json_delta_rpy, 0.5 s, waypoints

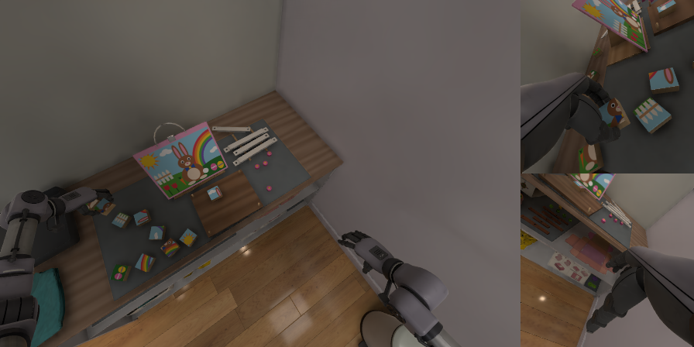R 263 -327 96, 0 0 -100, 86 52 0, 96, tips 15 -12 123, 26 105 124, 5 106 125, -16 106 122, -40 102 103. L 429 638 83, 0 0 -100, -88 48 0, 46, tips 15 -16 124, 23 -77 125, 5 -77 125, -12 -42 57, -27 -39 52. Base. Head 1 64. Camera 222 2 832, 43 1 -90, 2 -100 0

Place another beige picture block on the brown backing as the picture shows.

{"right": {"position": {"x": -2.1, "y": -2.6, "z": 0.0}, "thumb": {"thumb_x": -0.1, "thumb_y": 0.1, "thumb_z": 0.0}, "index": {"index_x": 0.0, "index_y": -0.1, "index_z": 0.0}, "ring": {"ring_x": 0.0, "ring_y": -0.1, "ring_z": 0.0}, "little": {"little_x": 0.0, "little_y": -0.1, "little_z": 0.0}}, "left": {"position": {"x": -2.7, "y": -1.9, "z": -2.0}, "rotation": {"roll": 0.4, "pitch": 0.1, "yaw": -0.3}, "grip": 0.33, "thumb": {"thumb_x": 0.9, "thumb_y": -16.3, "thumb_z": -2.7}, "index": {"index_x": -0.9, "index_y": 9.3, "index_z": -1.3}, "middle": {"middle_x": 0.0, "middle_y": 9.2, "middle_z": -2.1}, "ring": {"ring_x": 0.0, "ring_y": -1.0, "ring_z": -1.0}, "little": {"little_x": 0.0, "little_y": -1.0, "little_z": -1.0}}, "base": {"forward": -88.0, "left": -50.8, "turn_left": -11.4}}
